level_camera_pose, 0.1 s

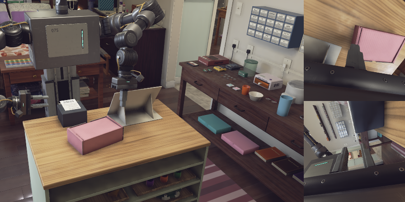R -470 681 1360, 88 9 47, -8 100 -5, 30. L -86 612 1244, -3 98 -22, -76 -17 -63, 0. Base. Camera 771, 3 43 90, 100 -7 0
R382670590588509547492600495030 L478653561497598478424483437000 B500500500

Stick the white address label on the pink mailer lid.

R383671590588509547492600495030
